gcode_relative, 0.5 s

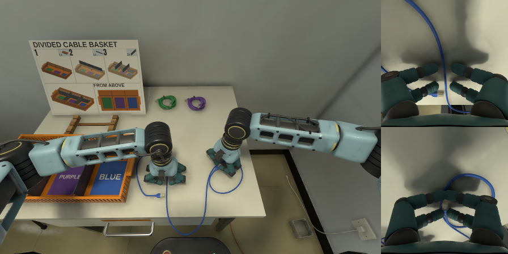R 397 -113 757, -6 8 -99, -76 -65 0, 0, tips 19 -4 109, 19 6 110, -19 11 108, -19 -8 108. L 341 81 756, -10 0 -99, -1 -100 0, 19, tips 19 18 109, 19 -18 109, -19 -18 109, -19 17 108. Base. Head 0 52. Camera 128 0 1322, 62 0 -79, 0 -100 0

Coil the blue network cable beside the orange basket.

T1 G91 G1 X0.0 Y0.1 Z7.5
T2 G91 G1 X-1.7 Y3.0 Z20.9 A-0.2 B-2.6 C-4.5 S22.3
